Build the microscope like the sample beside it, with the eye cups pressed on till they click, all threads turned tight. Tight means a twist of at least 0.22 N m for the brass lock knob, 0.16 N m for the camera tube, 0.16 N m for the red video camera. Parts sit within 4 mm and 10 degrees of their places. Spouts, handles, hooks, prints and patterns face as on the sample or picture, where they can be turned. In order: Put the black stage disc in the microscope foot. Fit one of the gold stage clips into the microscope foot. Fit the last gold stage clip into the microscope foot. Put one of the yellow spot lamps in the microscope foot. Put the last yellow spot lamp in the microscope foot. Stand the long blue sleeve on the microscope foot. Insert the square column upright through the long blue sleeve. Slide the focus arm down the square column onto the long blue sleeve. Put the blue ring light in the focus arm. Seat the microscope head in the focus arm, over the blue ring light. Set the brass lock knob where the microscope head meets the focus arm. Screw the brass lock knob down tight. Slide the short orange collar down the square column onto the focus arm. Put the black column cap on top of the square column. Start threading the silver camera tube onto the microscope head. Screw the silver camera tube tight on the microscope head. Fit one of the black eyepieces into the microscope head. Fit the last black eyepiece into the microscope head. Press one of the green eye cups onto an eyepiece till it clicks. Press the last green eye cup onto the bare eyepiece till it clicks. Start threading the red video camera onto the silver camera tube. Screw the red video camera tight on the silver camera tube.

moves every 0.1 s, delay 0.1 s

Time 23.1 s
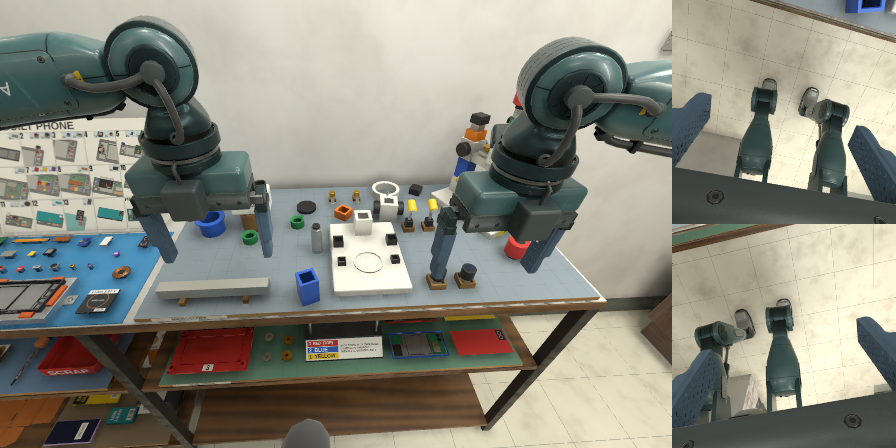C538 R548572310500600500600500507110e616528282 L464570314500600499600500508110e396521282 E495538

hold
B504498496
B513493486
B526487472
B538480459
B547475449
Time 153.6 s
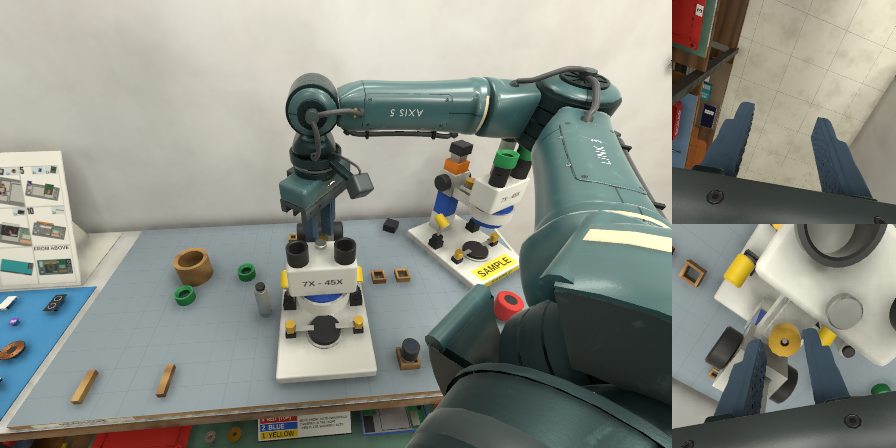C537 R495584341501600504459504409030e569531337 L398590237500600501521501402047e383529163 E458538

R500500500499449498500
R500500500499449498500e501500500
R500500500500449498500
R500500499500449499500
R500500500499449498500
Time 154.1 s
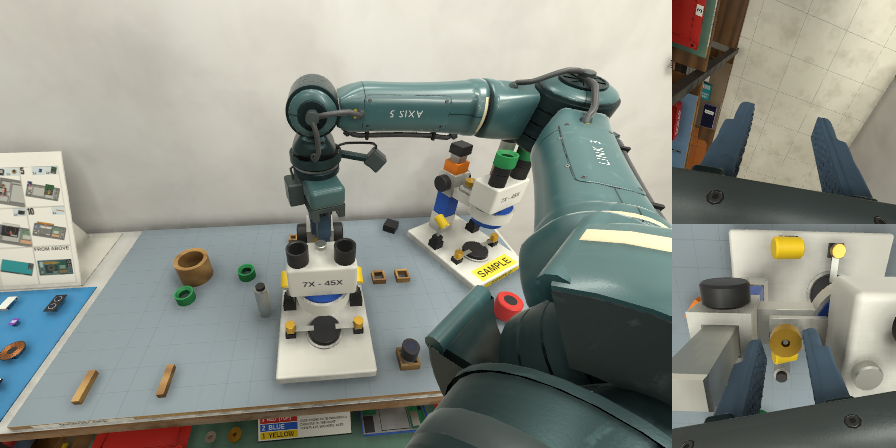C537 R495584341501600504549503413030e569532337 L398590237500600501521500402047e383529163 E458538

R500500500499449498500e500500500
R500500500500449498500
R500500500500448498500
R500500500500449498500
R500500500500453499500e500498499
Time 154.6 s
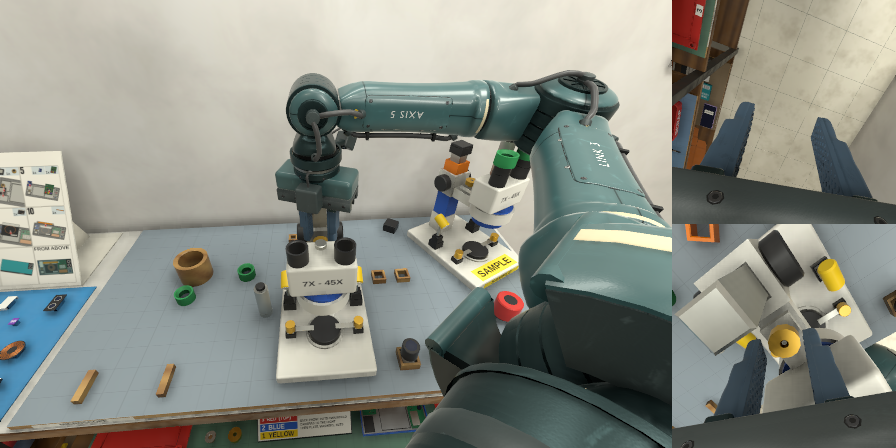C537 R495584341501600504599500488030e569533337 L398590237500600500521500402047e383529163 E458538

R500501500500458499500
R500505500500468499500
R500512501500478498500
R500511501500488499500
R500505500
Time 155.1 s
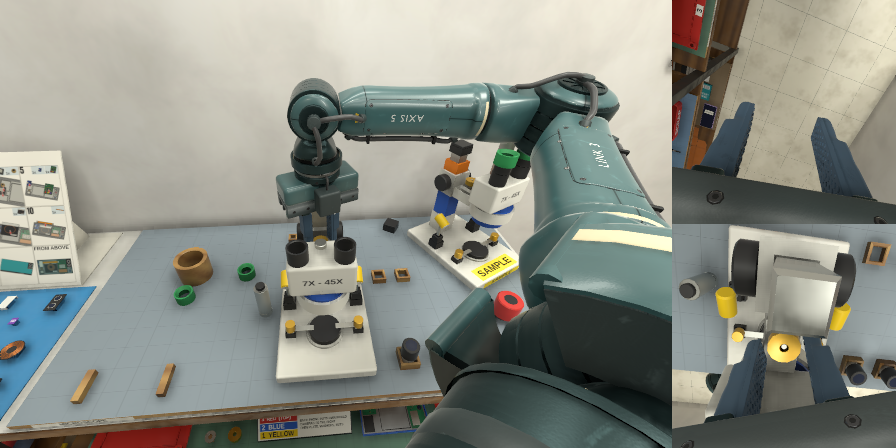C537 R495586341501600504588497547030e569533337 L398589237500600500521500402047e383529163 E458538

hold
R500500500500500500486
hold
hold
hold
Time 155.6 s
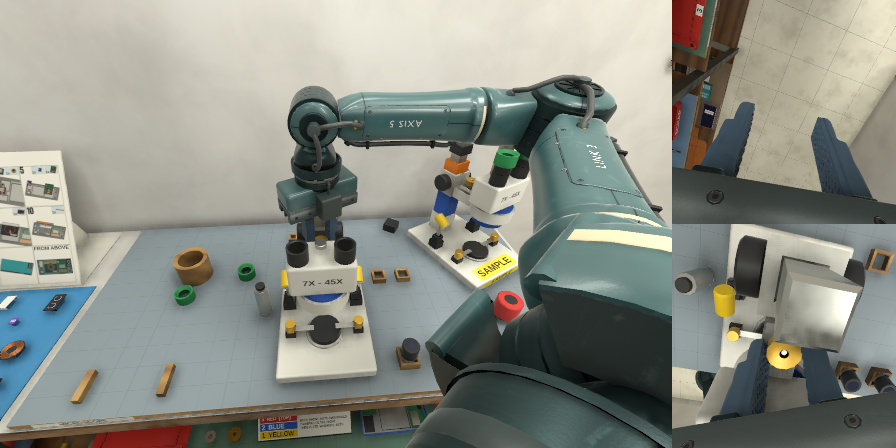C537 R495587341501600504588498548024e569533337 L398589237500600501521500402047e383529163 E458538

R500500500500501500500
R500500500500509500500
R500500500500520501500
R500500500500533501500
R500500500500543502500
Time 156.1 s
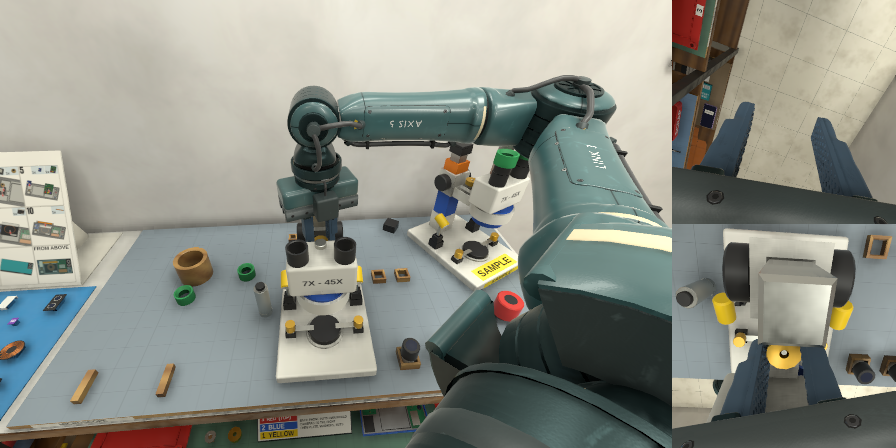C537 R495587341501600504597498523024e569533337 L398589237500600500521500402047e383529163 E458538

R500500500500549502500e501496499
R500500500500551502500
R500500500501552502500
R500500500501552502500
R500500500501541502500
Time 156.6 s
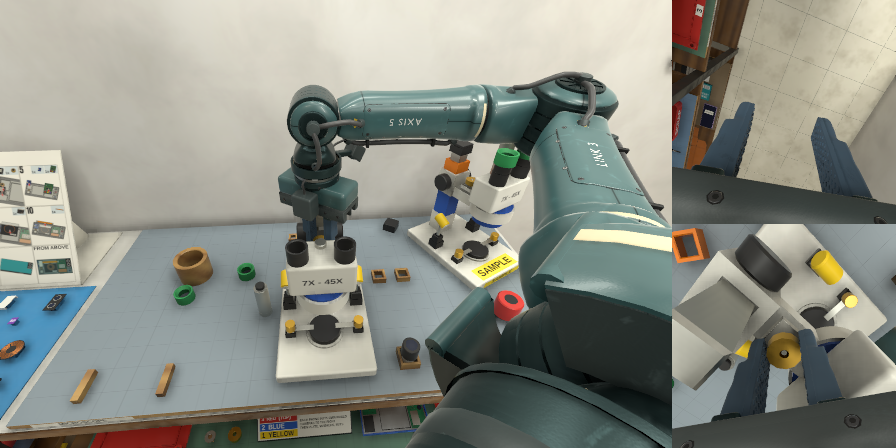C537 R495587341501600503577501436024e569533337 L398589237500600500521500402047e383529163 E458538

R500500501500527501500
R500500501500519501500
R499500501501518501500
R499500500501517501500
R500500501501518501500
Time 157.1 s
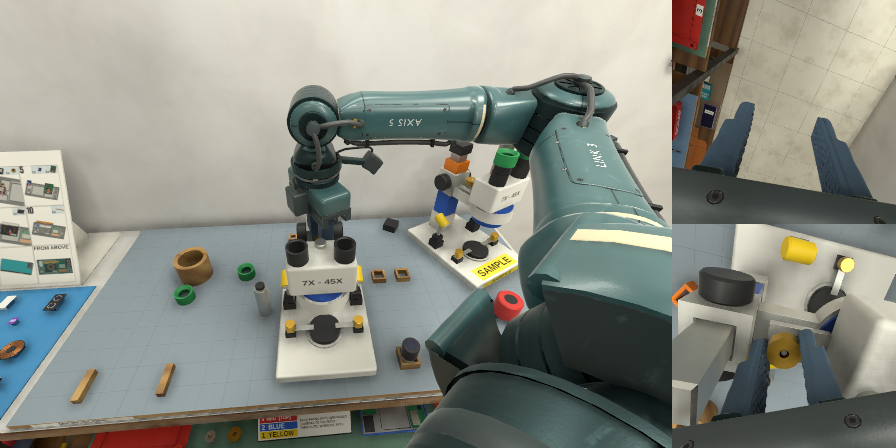C537 R495587341501600503545502411024e569533337 L398589237500600501521500402047e383529163 E458538

R500500501501529501500e502495499
R500500501501542502500
R499500501501549502500
R500500501501551502500
R500500501501541501500
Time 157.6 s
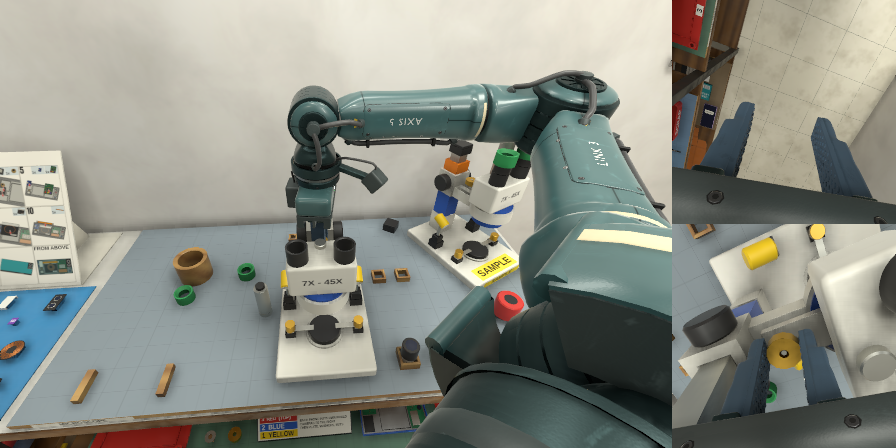C537 R495587341501600503474503404024e569532337 L398589237500600501521500402047e383529163 E458538

R500500501501528501500
R500500501501519501500
R500500501501518500500
R500500501501517500500
R500500501501518500500e500496500
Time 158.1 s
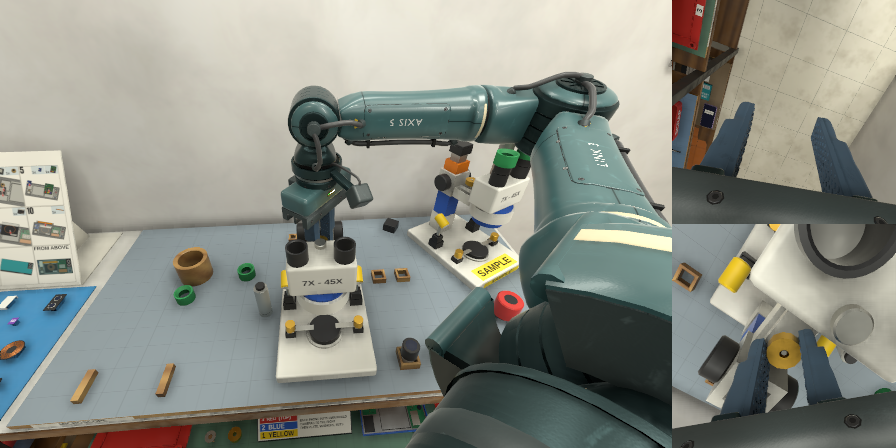C537 R495587341501600503437503422024e569533337 L398589237500600501521500402047e383529163 E458538

R500500501501529501500
R500500501501542501500
R500500501501550501500
R500500501501551501500e499497500
R500500501501552502500
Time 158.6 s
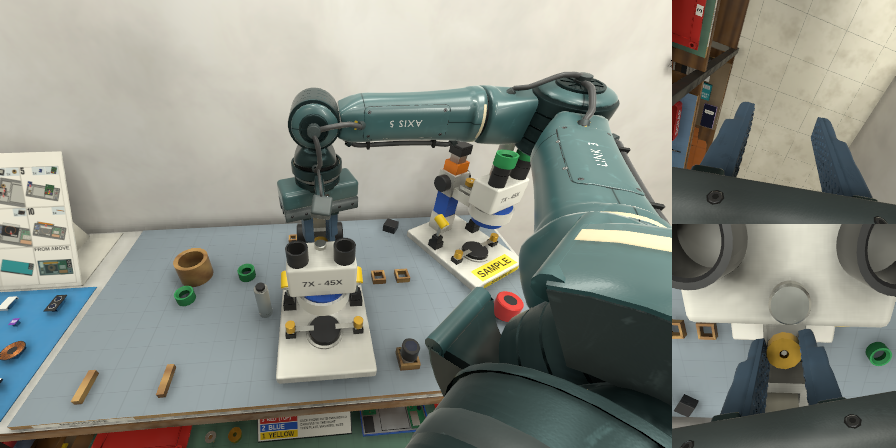C537 R495588341500600503401501485024e569532337 L398590237500600501521500402047e383529163 E458538

R500500501501550502500
R500500501501537501500
R500500501501521500500
R500500501500512500500
R500500501500509500500
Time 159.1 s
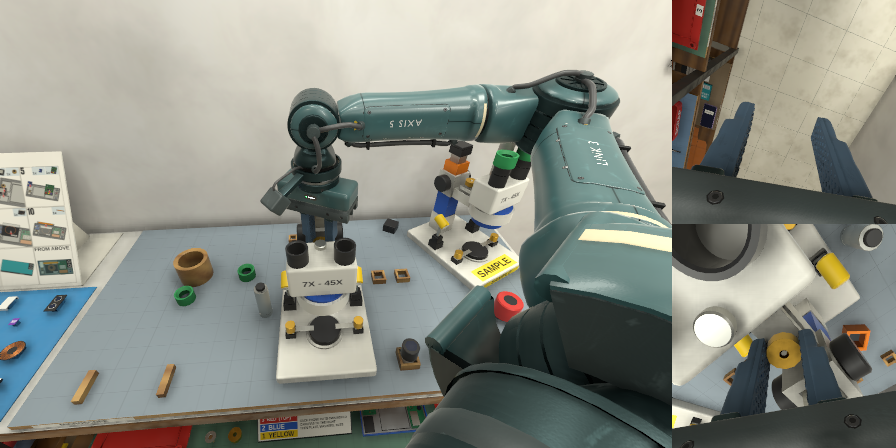C537 R495588341501600503409499541024e569532337 L398590237500600501521500402047e383529163 E458538

R500500501500509500500
R500500501500508500500
R500500501500506500500
hold
hold
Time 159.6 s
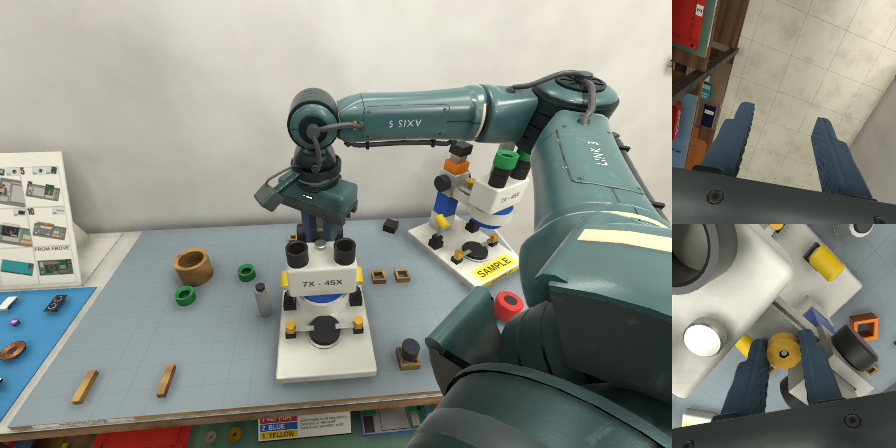C537 R495588341501600503415499552024e569532337 L398590237500600501521501402047e383529163 E458538

R500500501500499500510
R500500501500499500506
hold
hold
hold
R500494500500495500500
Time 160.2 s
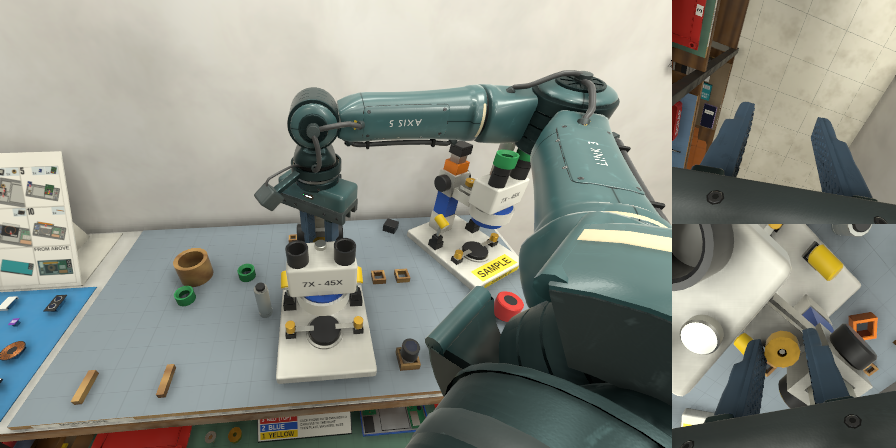C537 R495588341501600503414499552030e569532337 L398590237500600501521500402047e383529163 E458538

R500487499500487500500e501492498
R500488499500477499500e500494499
R500495500500467498500e500498500
R500500500500458498500
R500500500500453499500
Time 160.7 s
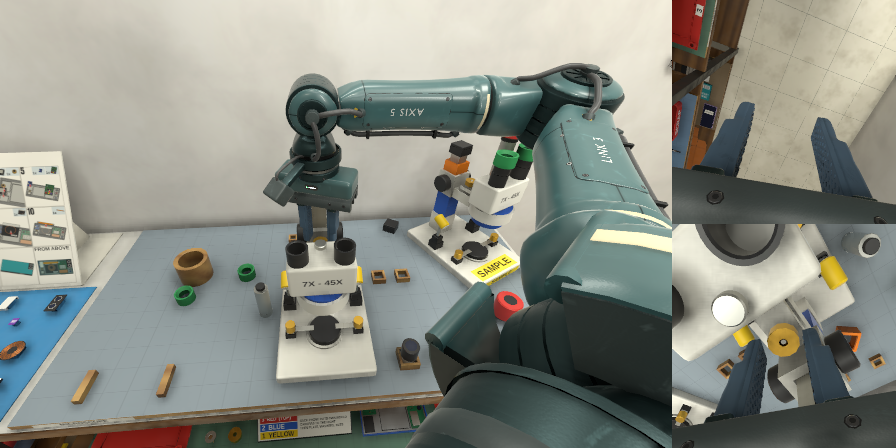C537 R495584341501600503401500514030e569530337 L398590237500600500521500402047e383529163 E458538

R500500500500450498500
R500500500500449498500
R500500500500449498500e499500500
R501500500499448498500
R500500500499448498500
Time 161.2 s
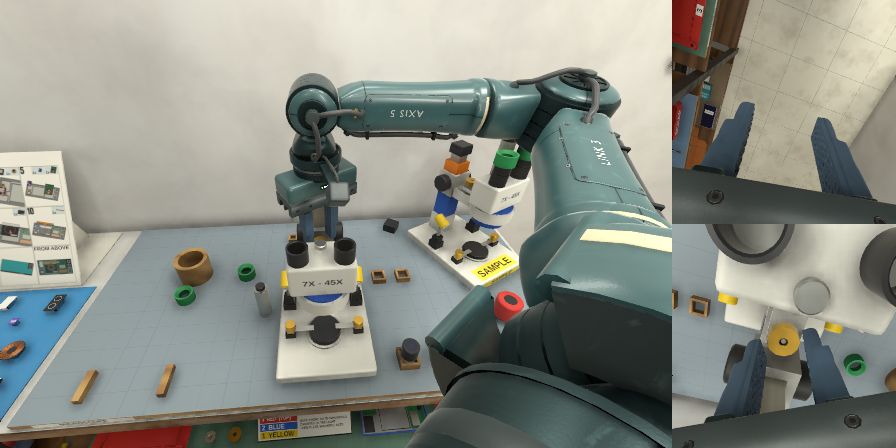C537 R495583341501600504429503430030e569531337 L398590237500600500521500402047e383529163 E458538

R500500500500449498500
R500500500500449498500e500499500
R500500500500449498500
R500500500500449498500
R500501500499449498500
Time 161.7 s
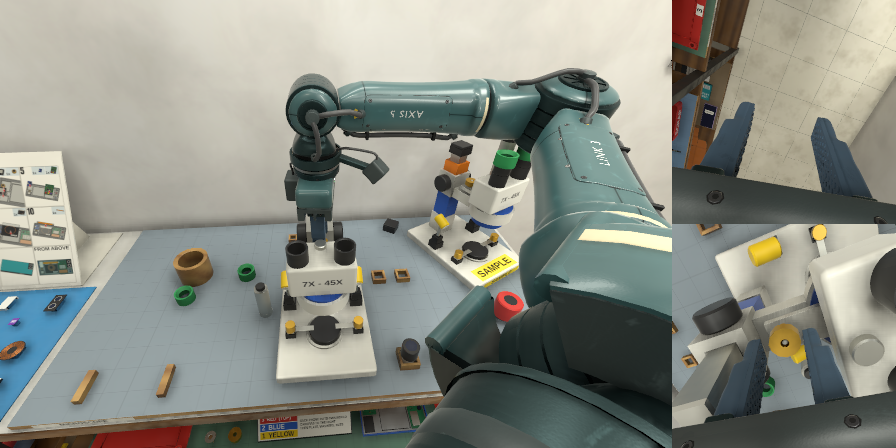C537 R495584341501600504514504401030e569532337 L398590237500600501521501402047e383529163 E458538

R500500500499449498500e500500500
R500500500500449498500
R500500500500449499500
R500500500499449498500
R500500500499449498500e499499500
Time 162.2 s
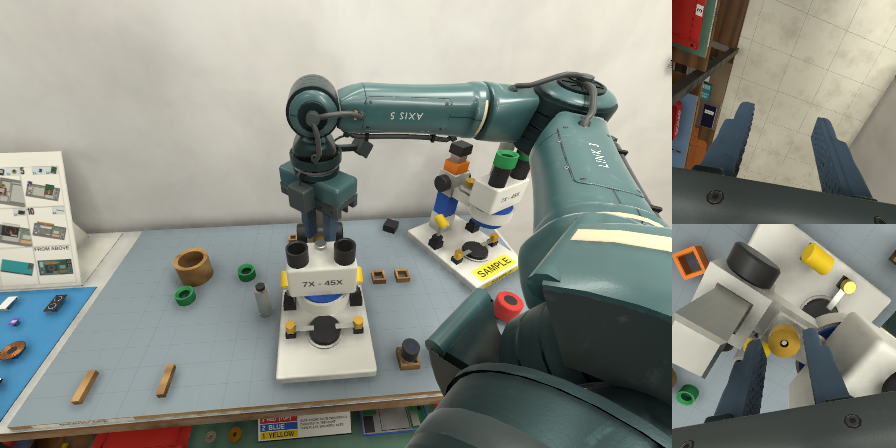C537 R495584341500600504588502452030e569533337 L398590237500600501521500402047e383529163 E458538

R499500500500449498500
R500500500500452498500
R500501500500458498500
R500506500500468499500
R500512500500477499500
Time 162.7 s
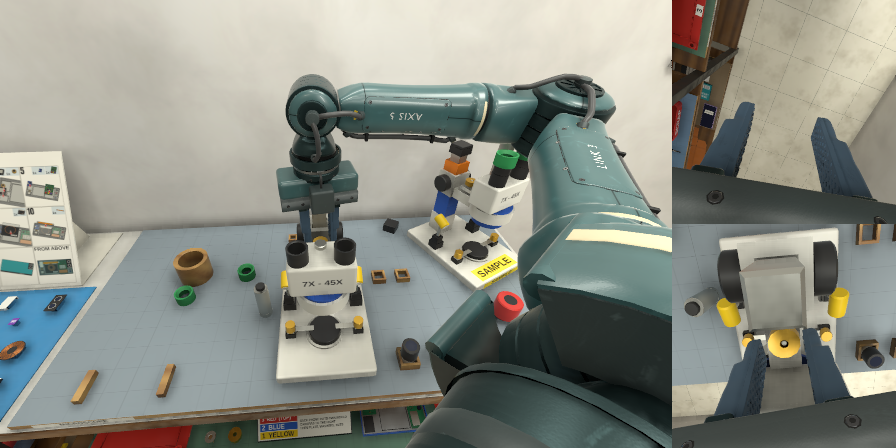C537 R495584341501600504594498534030e569534337 L398590237500600500521500402047e383529163 E458538

R501511500500488500500
R500505501500496500500
hold
R500500500500500500486
hold
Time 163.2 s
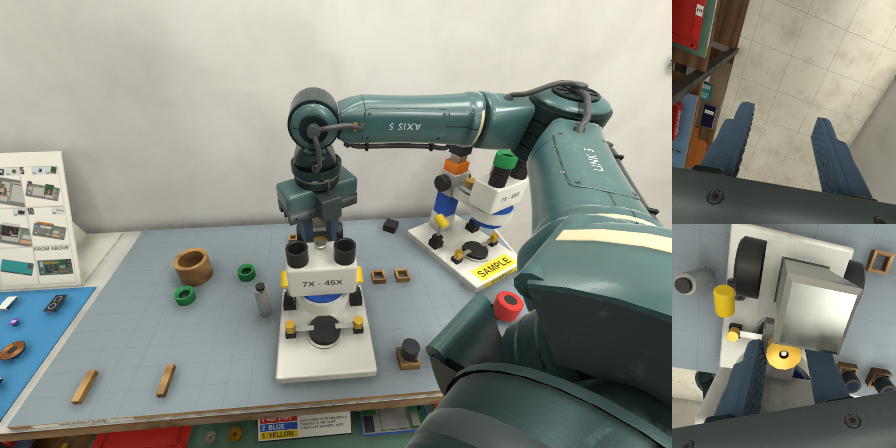C537 R495587341501600504588497548030e569535337 L398590237500600501521500402047e383529163 E458538

hold
hold
R500500500500501500500
R500500500500509500500
R500500500500520501500e500495499
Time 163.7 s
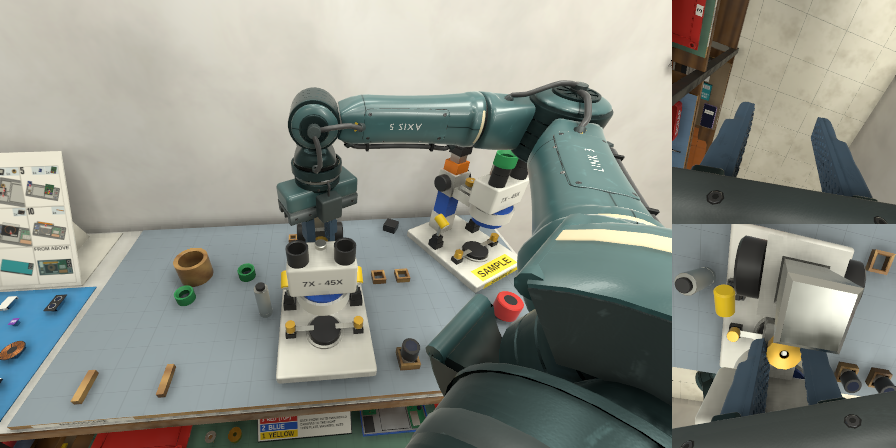C537 R495587341500600504588498547024e569535337 L398590237500600501521500402047e383529163 E458538

R500500500500533501500
R500500500500543501500
R500500500500549502500
R500500500500551502500
R500500500500553502500
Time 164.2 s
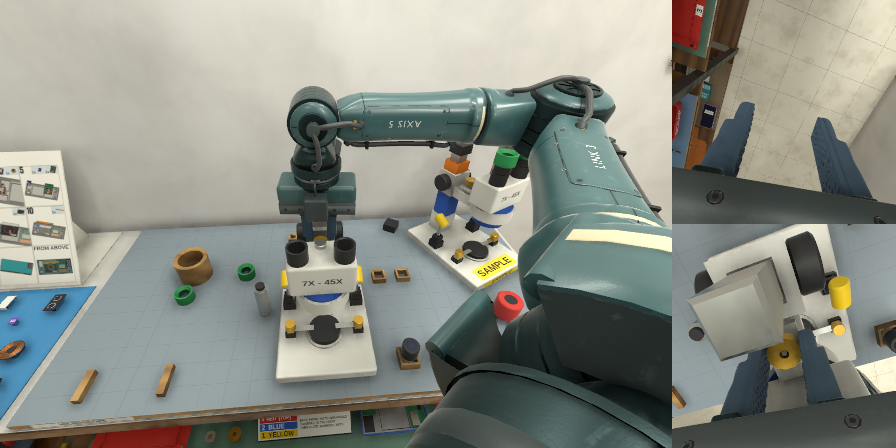C537 R495587341501600503598500479024e569534337 L398589237500600500521500402047e383529163 E458538

R500500500501553502500e499498500
R500500500501552502500
R499500500501552502500
R499500500501552502500
R499500501501552502500e502496499
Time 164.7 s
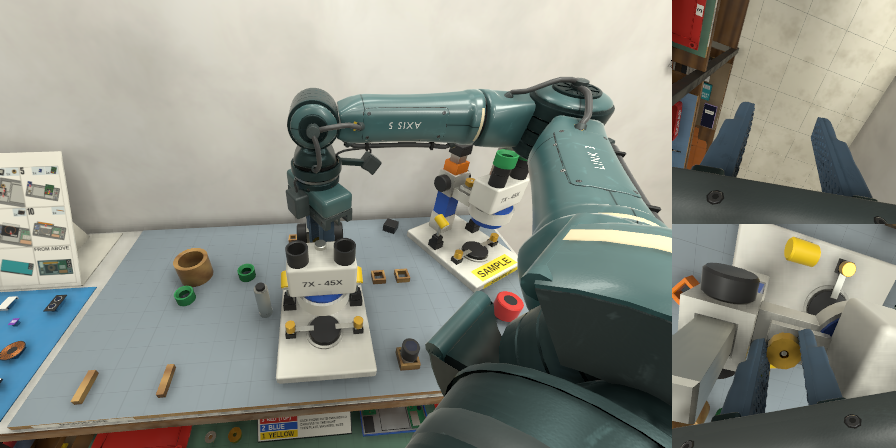C537 R495588341501600503538502408024e569534337 L398590237500600501521501402047e383529163 E458538

R500500501501552502500
R500500501501553502500
R499500501501552502500
R499500501502552502500
R500500501502553502500e499498500
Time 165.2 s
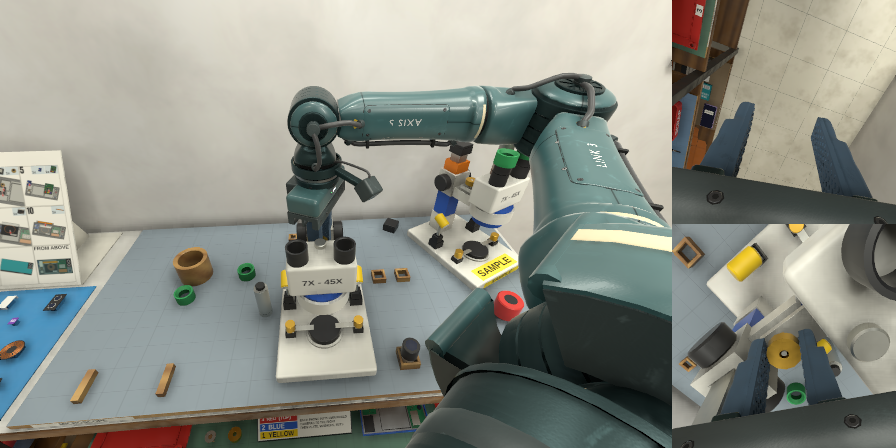C537 R495587341501600502447502415024e569533337 L398589237500600501521500402047e383529163 E458538

R500500501501553502500
R500500501501552502500
R500500501501552502500e499496499
R500500501501552502500
R500500501501551501500
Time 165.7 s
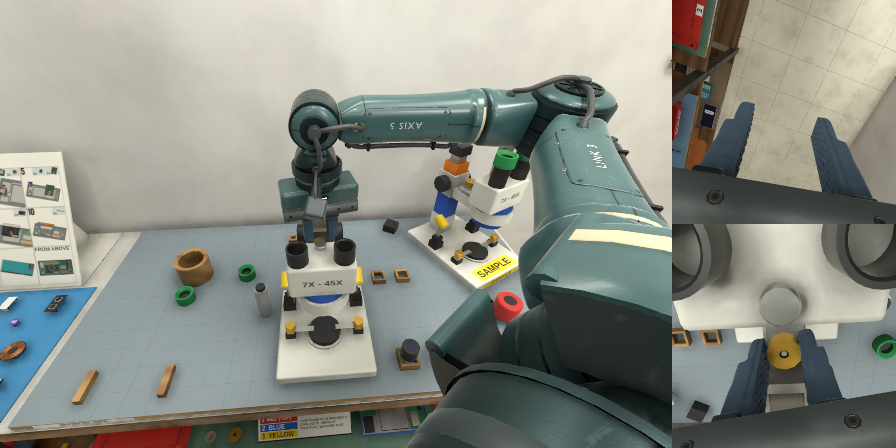C537 R495587341500600503400500494024e569532337 L398590237500600500521500402047e383530163 E458538

R500500501500543501500
R500500501500533501500
R500500501500519501500
hold
R500500501500502500500
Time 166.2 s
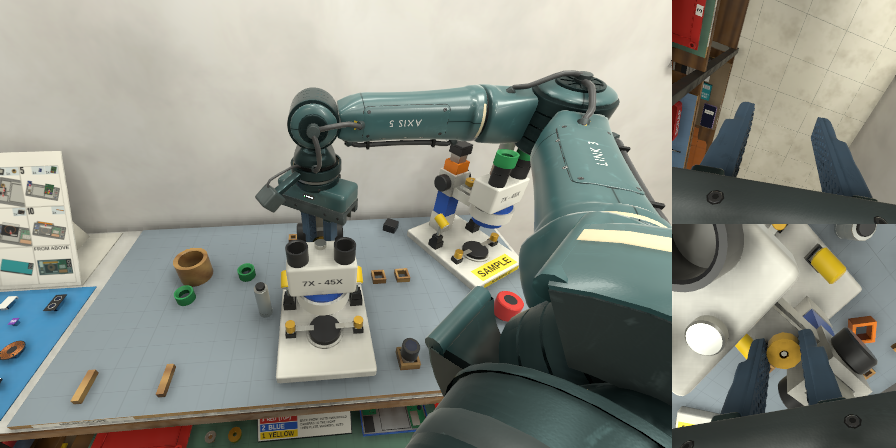C537 R495587341501600503414499551024e569532337 L398590237500600501521500402047e383529163 E458538

hold
hold
R500500501500499500510
R500500501500499500506
hold
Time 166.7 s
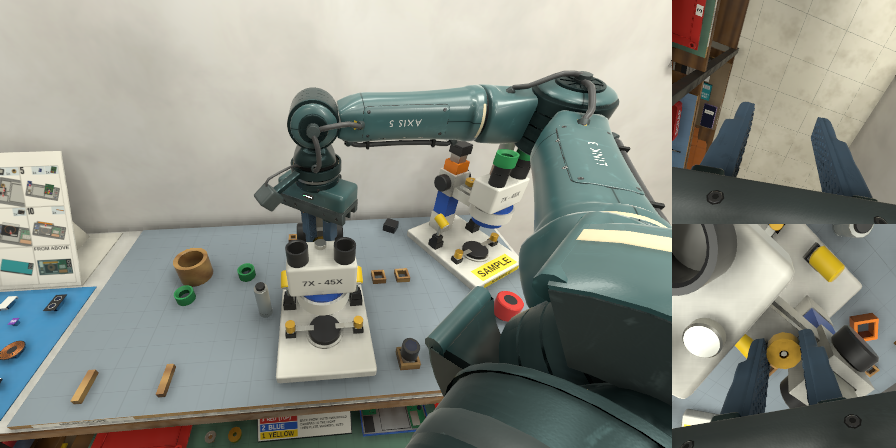C537 R495587341501600503414499551033e569532337 L398590237500600501521500402047e383529163 E458538

R501494500500494500500
R501487499500487499500
R500488499500477499500
R499494500500467499500
R500499500500458498500e500498500
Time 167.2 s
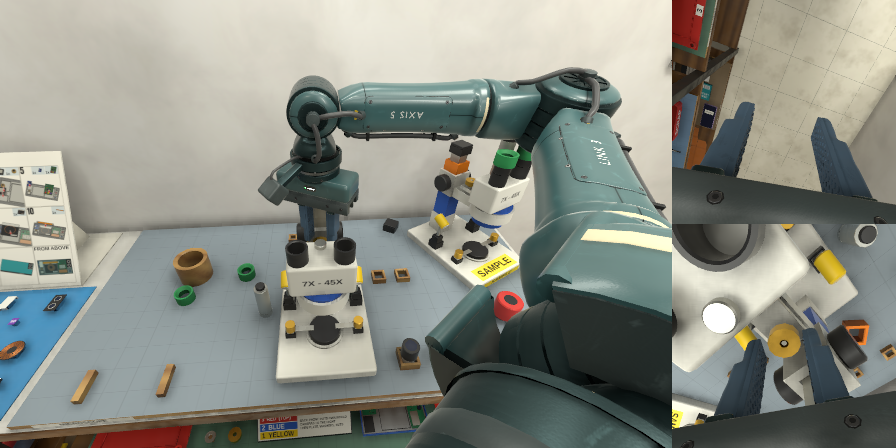C537 R495583341500600503404499528030e569532337 L398590237500600501521500402047e383529163 E458538

R500500500500453498500
R500500500500450498500
R500501500500449498500
R500501500499449498500
R500500500499449498500e501500500
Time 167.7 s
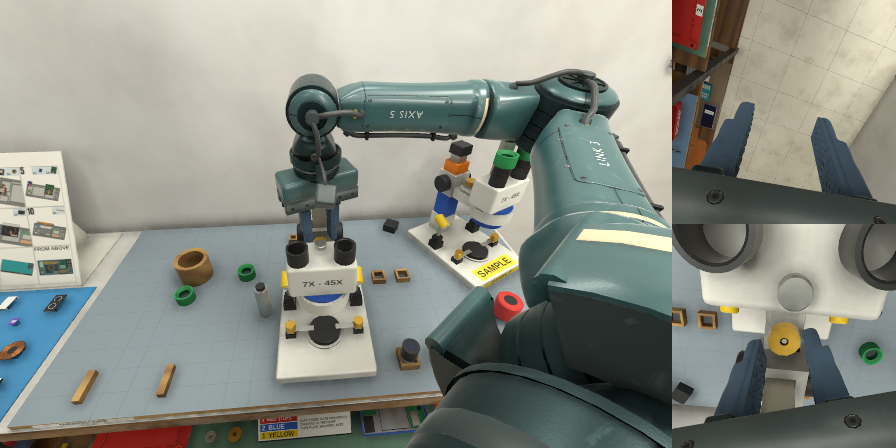C537 R495584341501600504417503444030e569532337 L398590237500600501521500402047e383529163 E458538

R500500500500449499500
R500500500500449499500
R500500500500449498500
R500500500500449498500e498499500
R500500500500448498500
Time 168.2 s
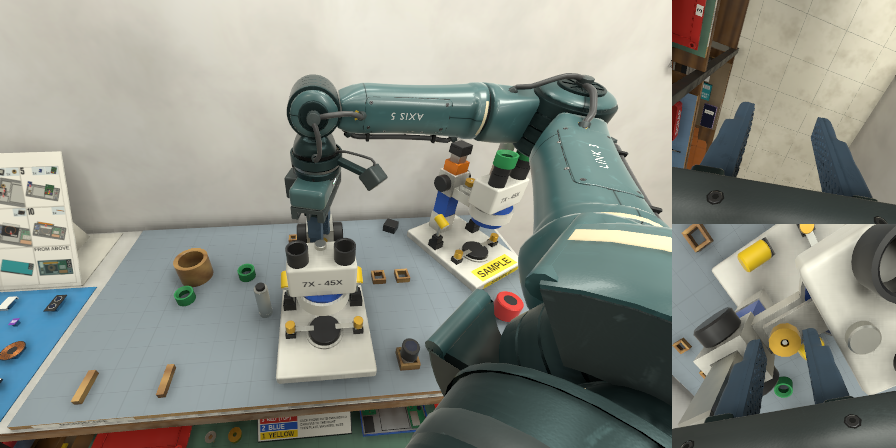C537 R495584341501600504496504400030e569533337 L398590237500600500521500402047e383529163 E458538

R500499500499449498500
R500500500499449498500
R500500500500449498500e499500500
R500500500500449498500
R500500500500449498500
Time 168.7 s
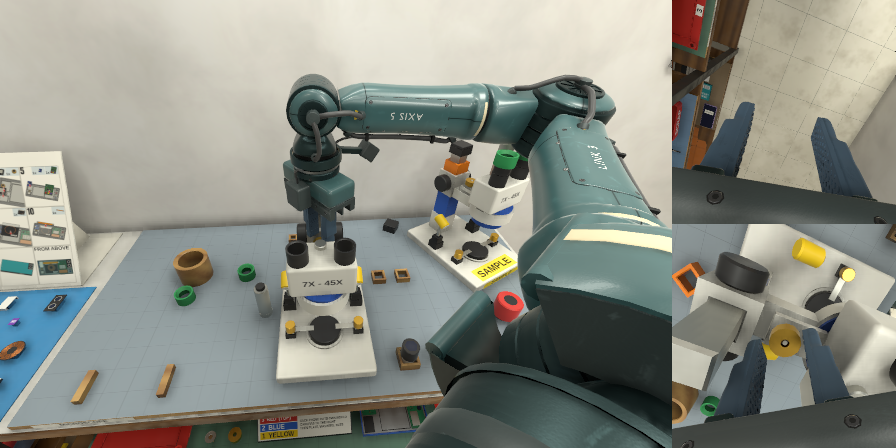C537 R495583341501600504578502438030e569533337 L398590237500600500521500402047e383529163 E458538

R500500500500449498500
R500500500500449498500e500500500
R500500500499453498500
R500500500499458498500
R500507500500468499500
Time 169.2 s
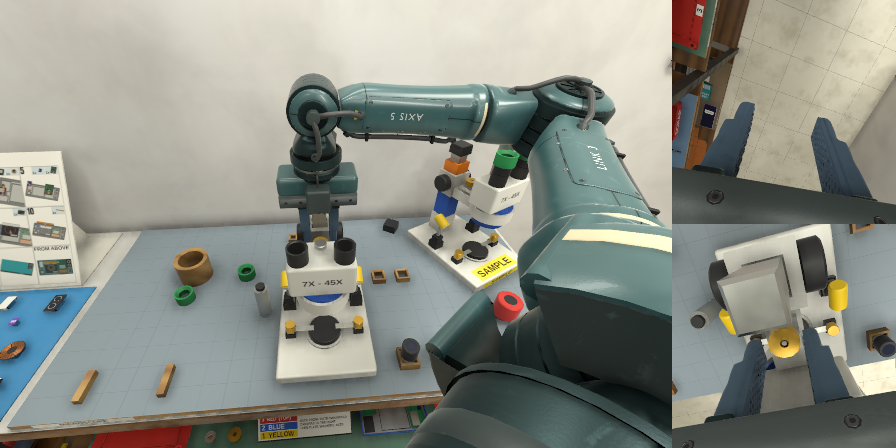C537 R495583341501600504598499522030e569534337 L398590237500600501521501402047e383529163 E458538

R500514500500477499500
R500512500500488499500
R500505500500495500500
hold
R500500500500500500487
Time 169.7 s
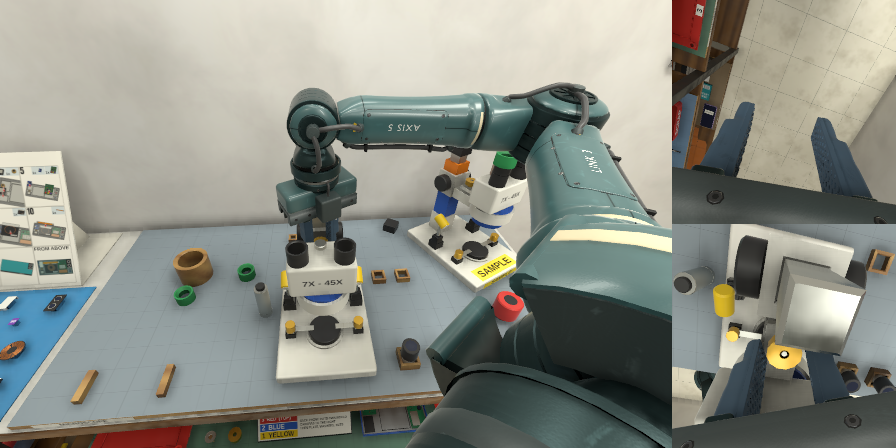C537 R495588341501600504587498549030e569536337 L398590237500600500521500402047e383529163 E458538

R500500501500501500500
hold
hold
R500500500500501500500
R500500500500509500500e500497500
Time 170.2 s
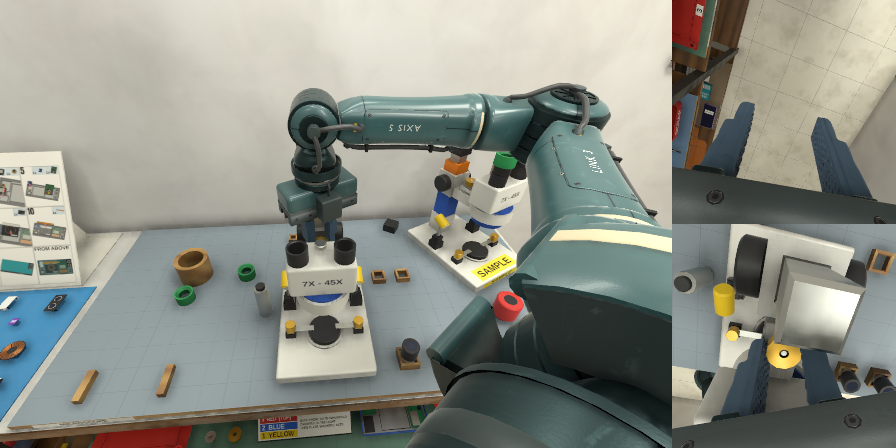C537 R495588341501600504587498549024e569536338 L398590237500600501521500402047e383529163 E458538

R500500500500520501500
R500500501500533501500
R500500501500543502500
R500500501501549502500e501497499
R500500501501552502500
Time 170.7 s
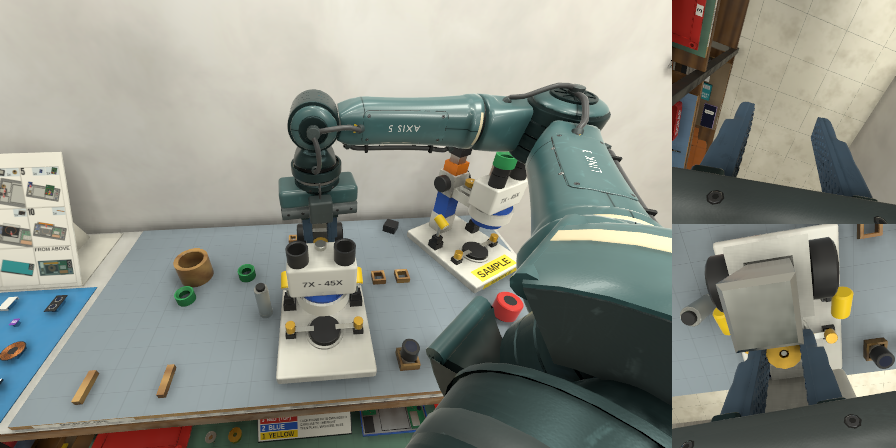C537 R495588341501600503600499497024e569535337 L398590237500600501521500402047e383530163 E458538

R500500501501552502500
R500500501501552502500
R500500501501552502500
R500500501501552502500e502496499
R500500501501552502500
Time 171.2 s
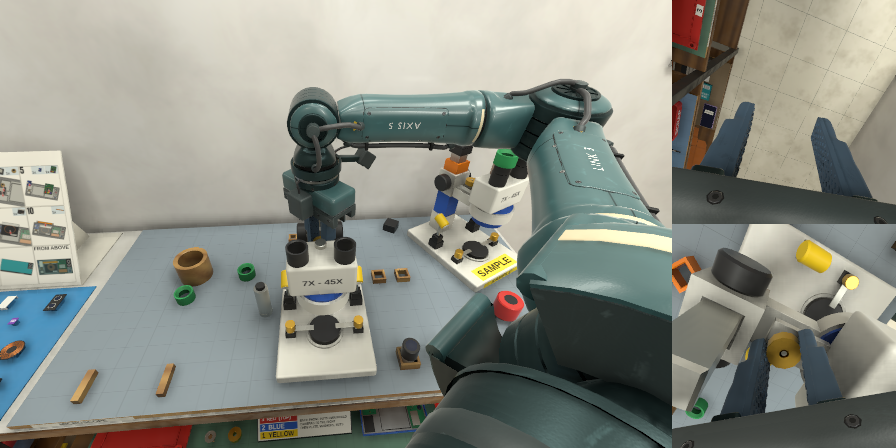C537 R495587341501600503556502417024e569534337 L398589237500600501521500402047e383529163 E458538

R500500501501553502500
R500500501501552502500
R500500501501553502500
R500500501501553502500e499498500
R500500501501552502500
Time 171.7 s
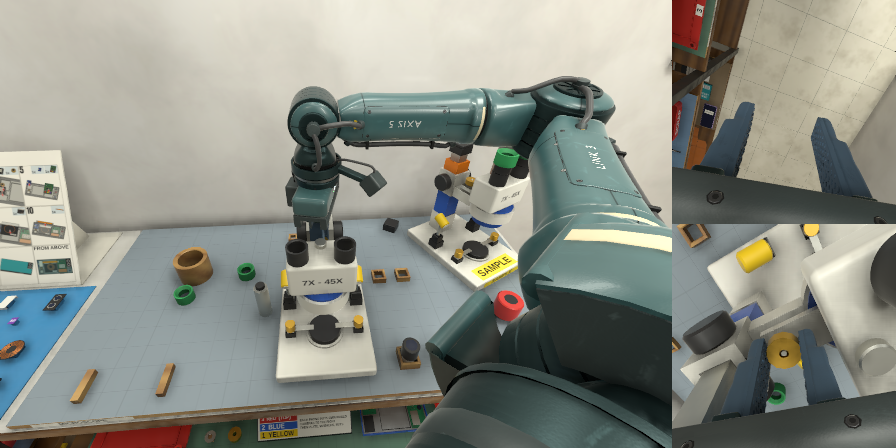C537 R495587341501600503464503407024e569534337 L398589237500600501521501402047e383529163 E458538

R500500501501552502500
R500500501501552501500
R500500501501553501500e498497500
R500500501501552501500
R500500501501552501500
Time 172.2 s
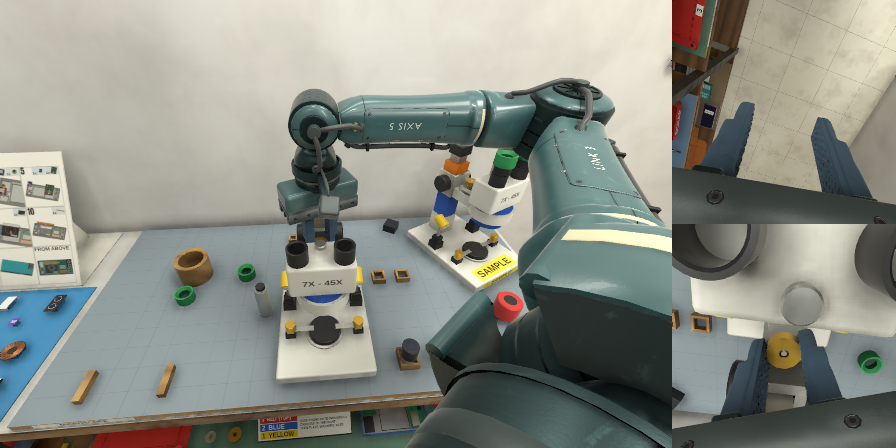C537 R495588341500600503403501475024e569533337 L398590237500600500521500402047e383529163 E458538

R500500501501551502500
R500500501501543501500e500498500
R500500501501533501500
R500500501501519501500
hold
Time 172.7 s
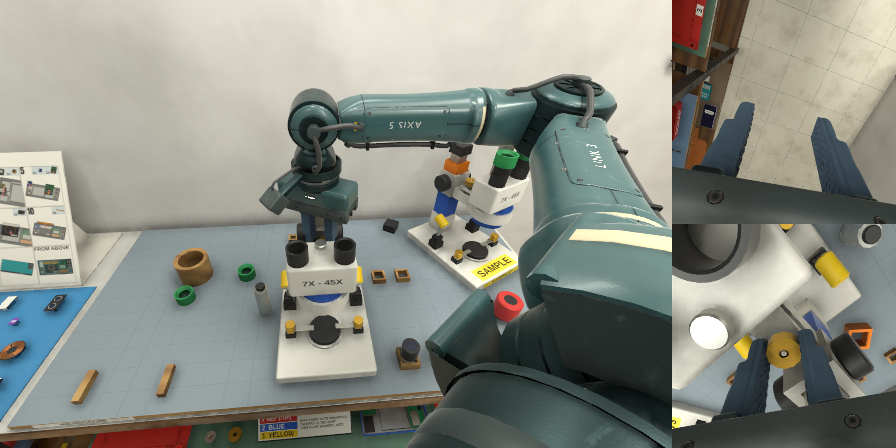C537 R495588341501600503413499549024e569533337 L398590237500600501521501402047e383529163 E458538

R500500501500501500500
hold
R500500501500500500510
R500500501500500500506
hold
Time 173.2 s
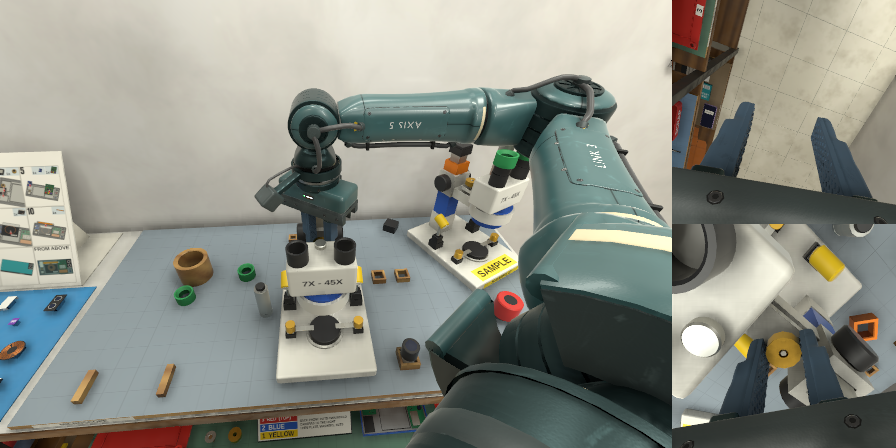C537 R495588341501600503414499552034e569533337 L398590237500600500521500402047e383529163 E458538

hold
R500499499500499500500
R500494499500494500500
R500487499500487499500
R500488500500477499500
